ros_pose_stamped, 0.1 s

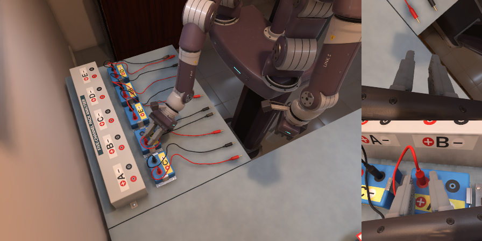R 533 103 60, 78 25 -57, 31 -95 0, 25. L 177 337 199, 11 -14 -98, -77 -64 1, 25. Base. Camera 613 550 870, -24 -49 -84, -90 43 0
right_pose: {position: {x: 0.5326, y: 0.1031, z: 0.0604}, orientation: {x: -0.875, y: -0.138, z: -0.458, w: 0.073}}
right_gripper: {position: 0.0251}
left_pose: {position: {x: 0.1774, y: 0.3367, z: 0.1990}, orientation: {x: 0.901, y: -0.424, z: 0.077, w: 0.040}}
left_gripper: {position: 0.0251}
base: {forward: 0.0000, left: 0.0000, turn_left: 0.000}

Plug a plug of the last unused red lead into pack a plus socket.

right_pose: {position: {x: 0.5326, y: 0.1031, z: 0.0604}, orientation: {x: -0.877, y: -0.137, z: -0.455, w: 0.073}}
right_gripper: {position: 0.0265}
left_pose: {position: {x: 0.1772, y: 0.3367, z: 0.1990}, orientation: {x: 0.901, y: -0.424, z: 0.078, w: 0.039}}
base: {forward: -0.0001, left: 0.0000, turn_left: 0.000}
